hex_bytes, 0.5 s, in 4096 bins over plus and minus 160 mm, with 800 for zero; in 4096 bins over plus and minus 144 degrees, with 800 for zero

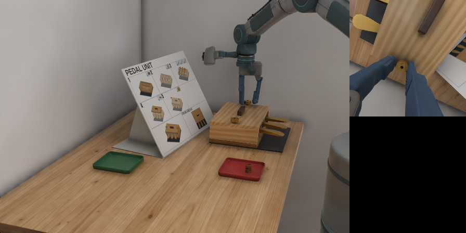R 267 466 1709, 1 100 -1, -99 2 12, 30. Base. Camera 561, 1 30 95, 100 -2 0

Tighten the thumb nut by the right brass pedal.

80E8257E98008027DB984800800800
